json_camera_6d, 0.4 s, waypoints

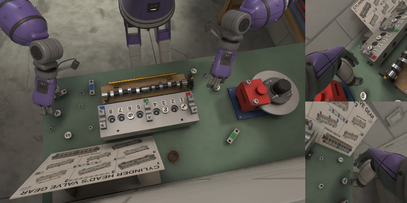R -365 6 753, -21 30 93, -21 91 -34, 43, tips 15 18 124, 23 76 125, 7 76 125, -10 40 66. L 230 -91 796, -3 36 93, 16 -92 36, 44, tips 15 -17 124, 24 -76 125, 7 -76 125, -10 -40 66. Base. Camera 868, 3 -36 -93
{"right": {"position": [-0.365, 0.006, 0.753], "rotation": [0.954, 0.270, 0.132, -0.211, 0.915, -0.345], "gripper": 0.043, "thumb": [0.015, 0.018, 0.124], "index": [0.023, 0.076, 0.125], "middle": [0.007, 0.076, 0.125], "ring": [-0.010, 0.040, 0.066]}, "left": {"position": [0.230, -0.091, 0.796], "rotation": [-0.987, -0.160, 0.032, 0.161, -0.918, 0.363], "gripper": 0.044, "thumb": [0.015, -0.017, 0.124], "index": [0.024, -0.076, 0.125], "middle": [0.007, -0.076, 0.125], "ring": [-0.010, -0.040, 0.066]}, "base": [0.000, 0.000, 0.000]}

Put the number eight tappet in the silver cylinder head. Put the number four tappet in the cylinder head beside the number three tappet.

{"right": {"position": [-0.406, 0.033, 0.830], "rotation": [0.905, 0.400, 0.142, -0.332, 0.876, -0.351], "gripper": 0.043, "thumb": [0.015, 0.018, 0.124], "index": [0.023, 0.076, 0.125], "middle": [0.006, 0.076, 0.125], "ring": [-0.010, 0.040, 0.066]}, "left": {"position": [0.299, -0.083, 0.895], "rotation": [-0.941, -0.324, 0.095, 0.337, -0.874, 0.351], "gripper": 0.044, "thumb": [0.015, -0.017, 0.124], "index": [0.024, -0.076, 0.125], "middle": [0.007, -0.077, 0.125], "ring": [-0.010, -0.040, 0.065]}, "base": [0.000, 0.000, 0.000]}
